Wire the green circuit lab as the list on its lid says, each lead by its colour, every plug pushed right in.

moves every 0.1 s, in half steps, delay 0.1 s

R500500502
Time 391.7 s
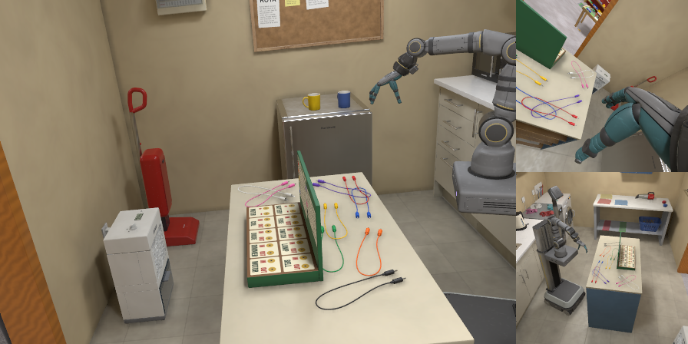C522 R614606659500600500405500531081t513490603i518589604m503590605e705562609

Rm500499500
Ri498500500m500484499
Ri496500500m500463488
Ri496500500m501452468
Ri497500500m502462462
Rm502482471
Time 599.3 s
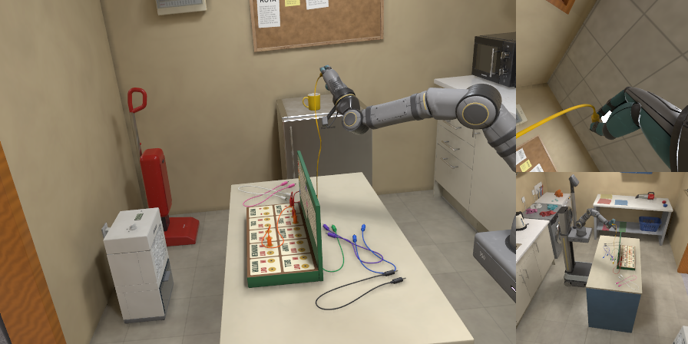C522 R549563588488490599470405487002t513529604i515549606m506538553e627576505

R517502328497448508500
R519502329490446510500
R519502331483444515500t503516494
R519500331474442520500
R517500330468440523500
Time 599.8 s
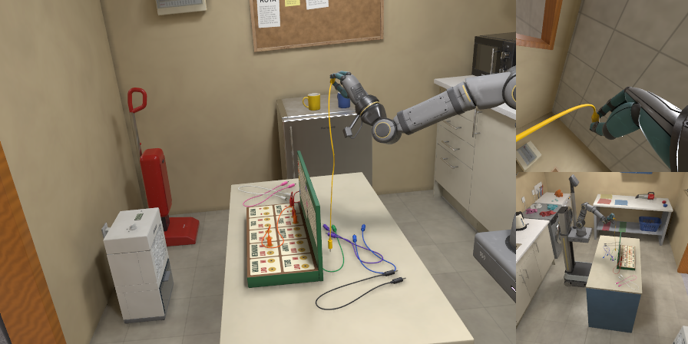C522 R552563555456492590483403483002t513529604i515549606m506538553e646564495

R517500332461438526500
R517500332456438529500
R516500334452438530500
R516500334450438532500
R516500336450440532500
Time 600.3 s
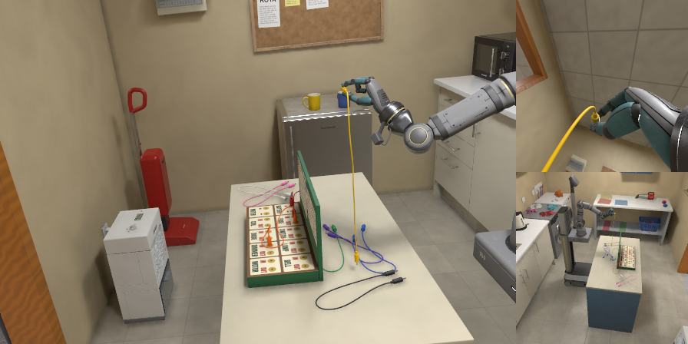C522 R554563522424501565504400507002t513529604i515549606m506538553e662561490

R516500336450440532500t504516494
R514500336454444533500t504512496i500488496m500500499
R514502338456446531500t504510497i500490497
R513502342463450528500t503512496i501488496
R512502350469454525500t501513495i502486495
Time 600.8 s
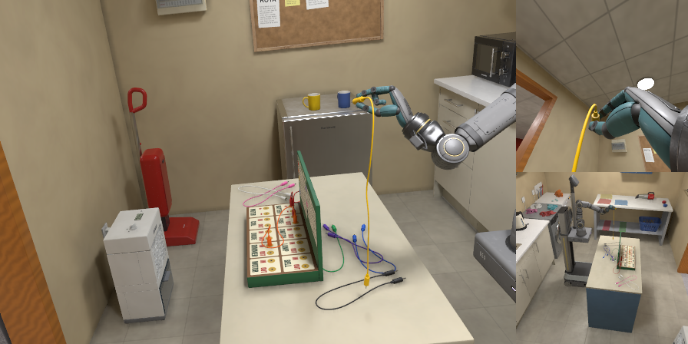C522 R556563489405498532516410541002t516529605i513549606m506538552e667561489

R509502378478464521500t500515494i502485494
R505502410487474516500t500516494i502483493
R503502448
Rt500511496i502489496
Rt499507498i501493498
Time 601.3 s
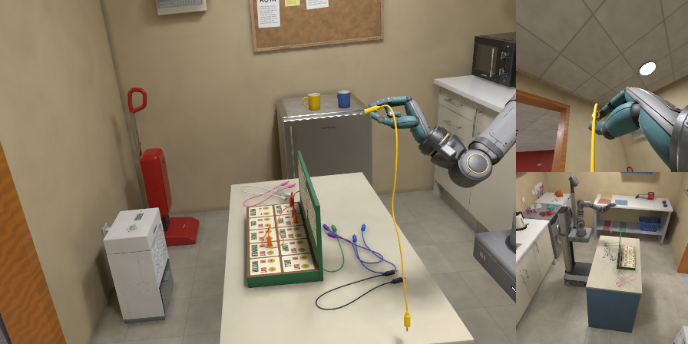C522 R558563468401489513516418555002t516529604i513549606m506538552e662561487

Rm500500501
hold
Ri501492497
hold
hold
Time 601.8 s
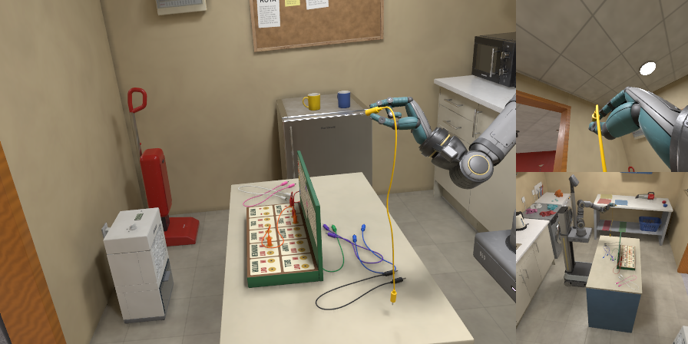C522 R558563467401489512517418555003t515529604i513549606m506538553e661561486

R497498504
R497498506
hold
hold
hold
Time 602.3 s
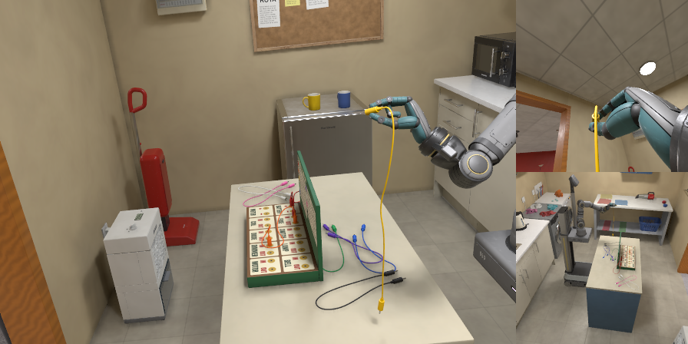C522 R557563468401489513517418555003t515528604i513549606m506538553e661561486

Rt499508498
hold
hold
hold
hold
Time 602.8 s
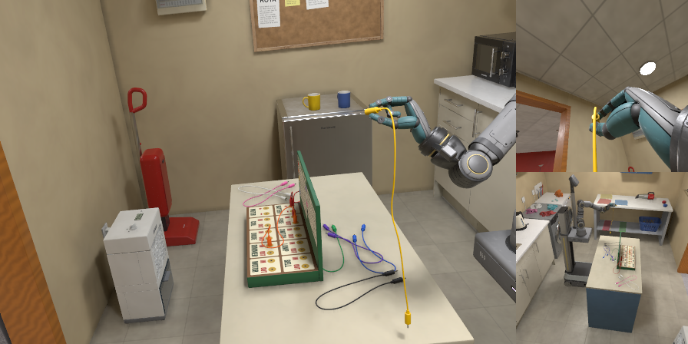C522 R557563468401489513517418555003t513528605i513549606m506538553e661561486

hold
B500502500
B498512500
B495527500
R501500494500500500500 B492542499
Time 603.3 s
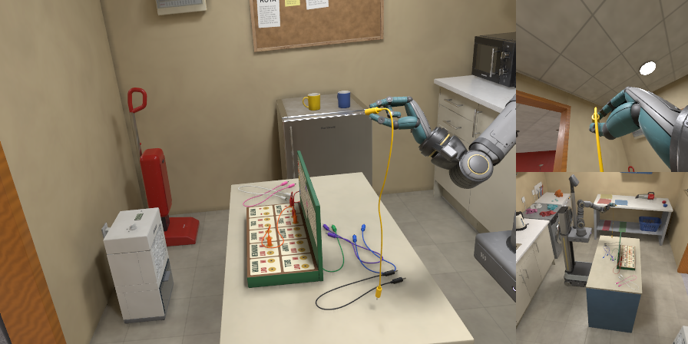C522 R558563466401489513516418555003t513528605i513549606m506538553e662561485

R502500490 B490553499
B489559499
B490559499
B491554499
B492545499
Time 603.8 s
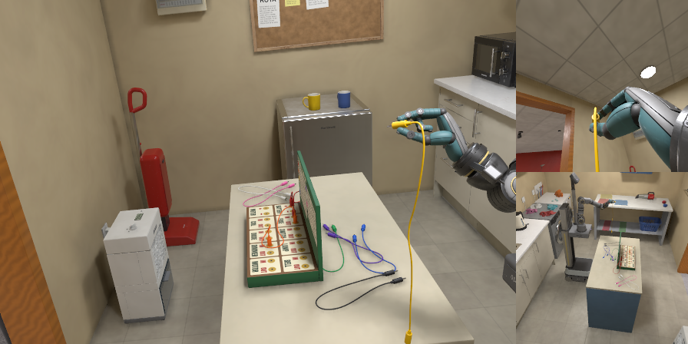C522 R564563441401489513517418555003t513528605i513549606m506538553e667561459

B494532499
B497516500
B499506497
B500504490
B500510481
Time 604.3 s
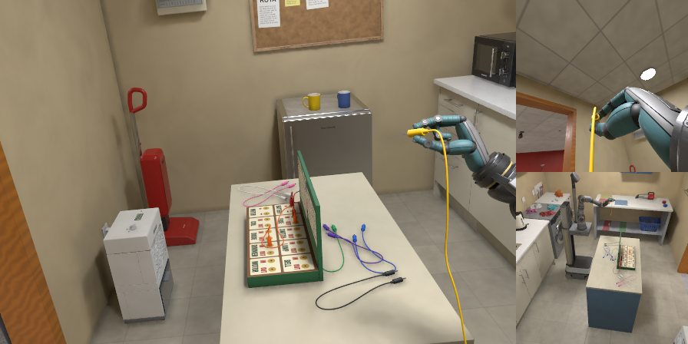C522 R566563428402489514517418555003t513528605i513549606m506538553e671561445

B501516472
B501522464
B501526456
B501530448
B502534440
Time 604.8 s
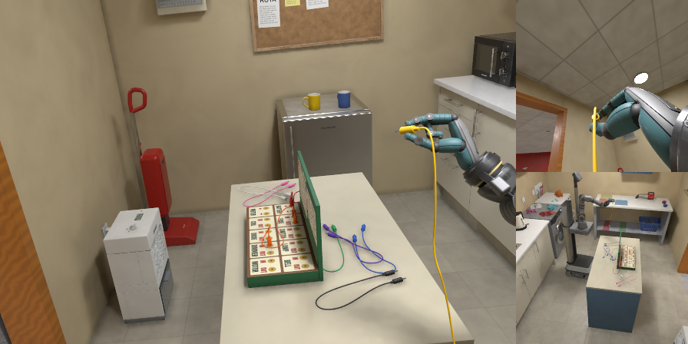C522 R564563432403489523523418553003t513528605i513549606m506538553e670561439

B502538434
B503541429
B503543424
B504546419
Rt500509497i501493498 B503548416
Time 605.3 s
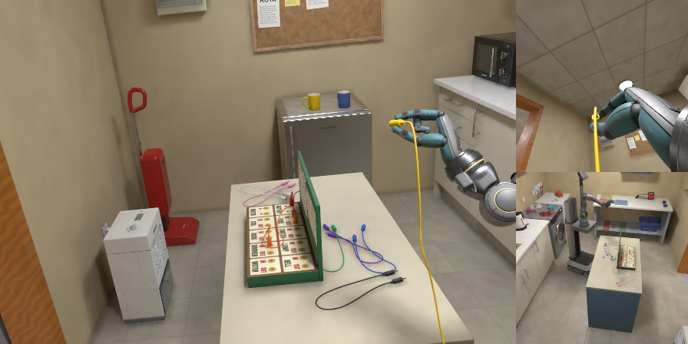C522 R562563444413489548536418545003t513528605i513549606m506538553e666561424

B504550414
B504550412
B504551411
B504550412
B504550414
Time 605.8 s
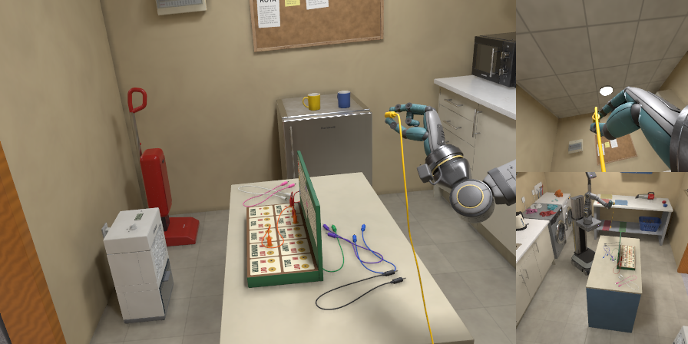C522 R563563457430489570547418534002t512529604i513550606m506538553e657561408

B504548416
B503546419
B503544423
B503542428
B503539433
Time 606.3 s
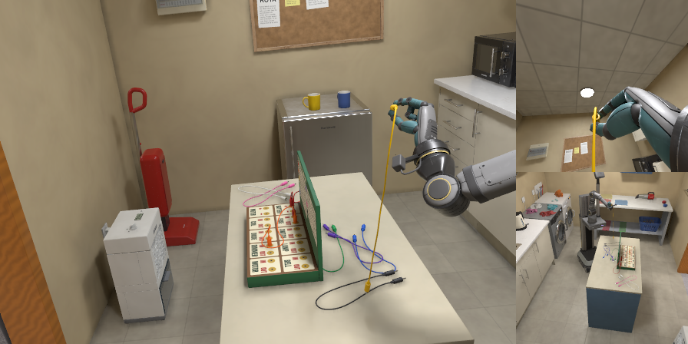C522 R569563470456489589555418517002t512529604i513550606m506538553e643561395

B502534439
B501530446
Rt502508498 B501526454
B501522462
B501517471
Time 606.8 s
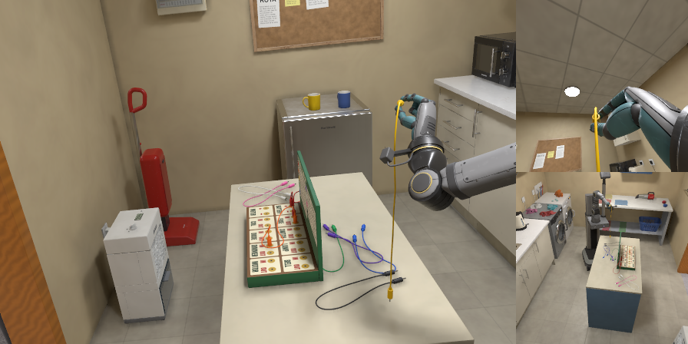C522 R574563477474489596557418506002t513529604i513550606m506538553e632561389

B500512480
B500507489
B500502495
B500501498
B500501497
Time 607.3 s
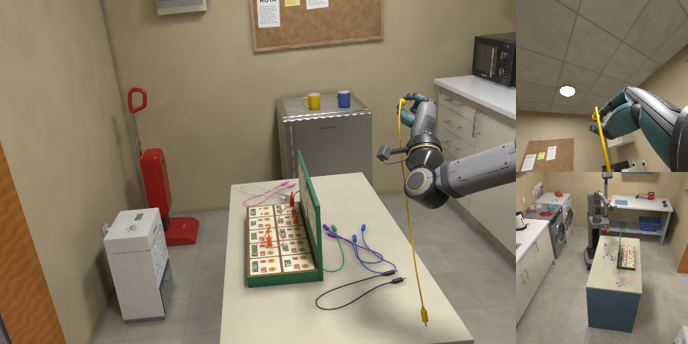C522 R576563479479489597558418503003t513529605i513550606m506538553e628561387

B500503496
B500504494
B500505492
B500506490
B500507488
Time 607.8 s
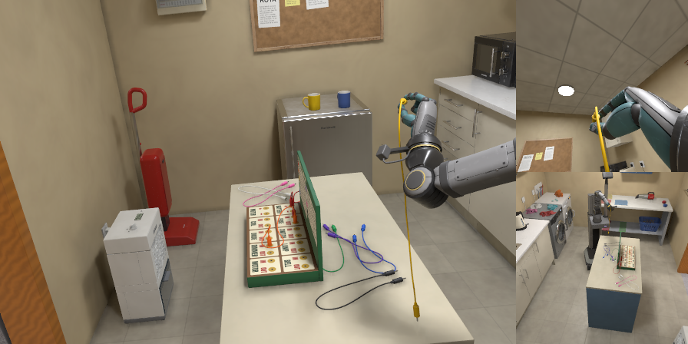C522 R576563480481489597558418502003t513529605i513550606m506538553e627561387

B500507487
B500508486
B500509485
B500510483
B500510482
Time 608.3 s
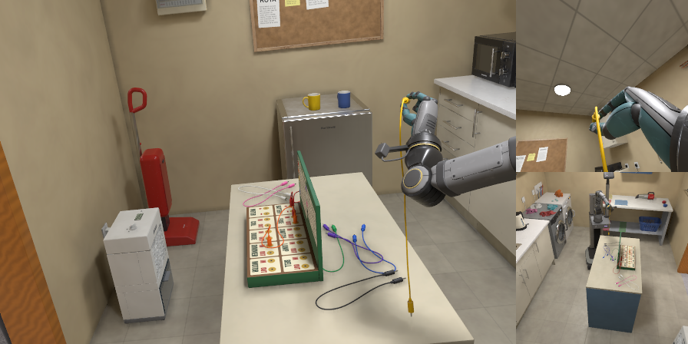C522 R578563481486489598558418499003t513529605i513550606m506538553e624561386

B500510482
B500510482
B501510482
B501511481
B500511481
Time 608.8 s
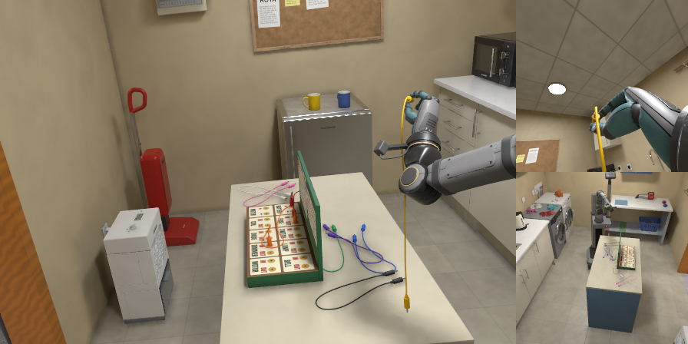C522 R581563483492489599558418495003t513529605i513550606m506538553e620561385

B500511481
B500510482
B500510483
B500509484
B500509484
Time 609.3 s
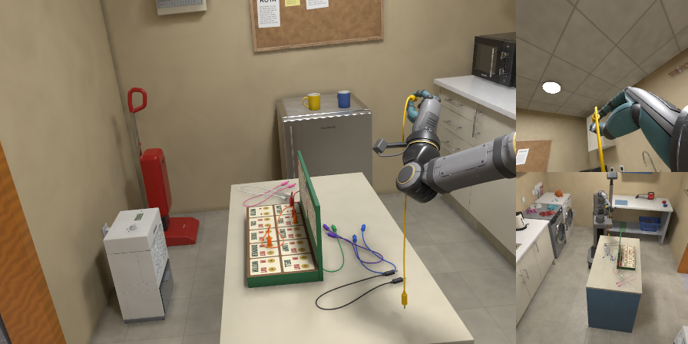C522 R583563485499489599557418491003t513529605i513550606m506538553e616561385

B500509485
B500508487
B500507488
B500506489
B500505491
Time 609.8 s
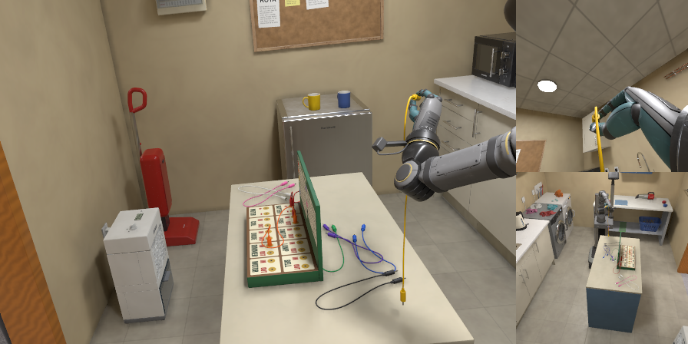C522 R585563486503489599557418489003t513529605i513550606m506538553e613561384

B500504493
B500503495
B500502496
hold
hold
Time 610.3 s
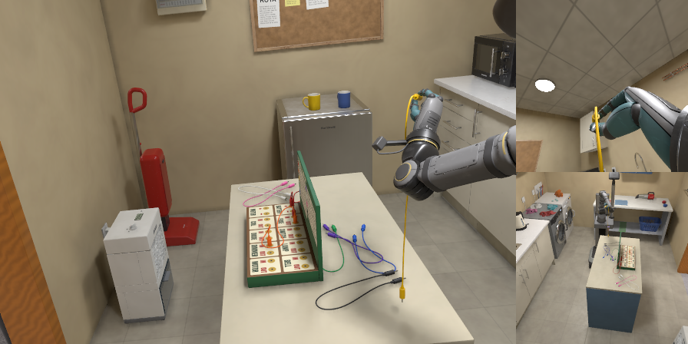C522 R586563486505489599556418487003t513529605i513550606m506538553e612561384

B500501498
B500502497
B500503495
B500504494
B500504493
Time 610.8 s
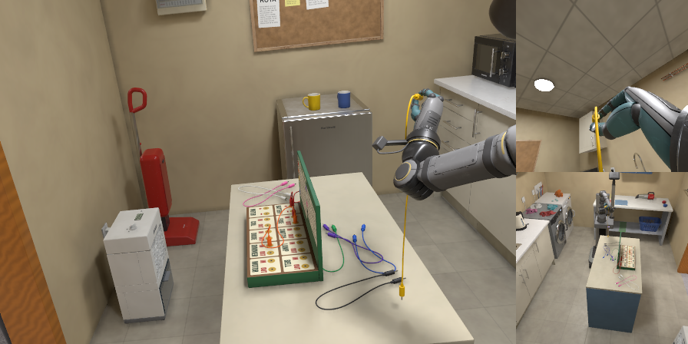C522 R586563487507489599556418487003t513529605i513550606m506538553e611561384

B500504493
B500505492
B500505491
B500505491
B500505492
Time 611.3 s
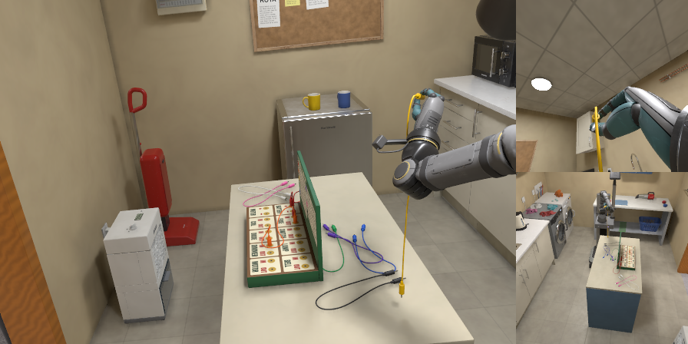C522 R587563487509489599556418485003t513529605i513550606m506538553e609561384

B500505492
B501504493
B501503494
B500503495
hold
